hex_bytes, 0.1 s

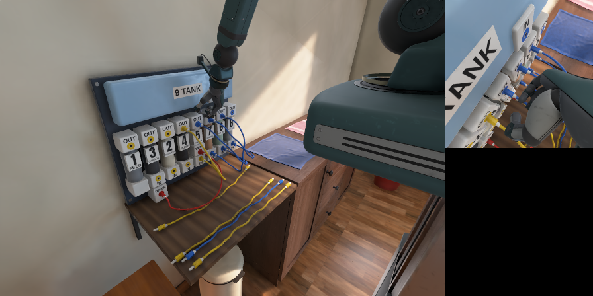R -87 237 736, -70 71 -13, 48 60 64, 11, tips 17 29 106, 17 66 107, 6 44 73. Camera 550, -1 45 89, 100 2 0

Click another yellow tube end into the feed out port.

75C70C8848397AE6EAE41800800800800800800800800800
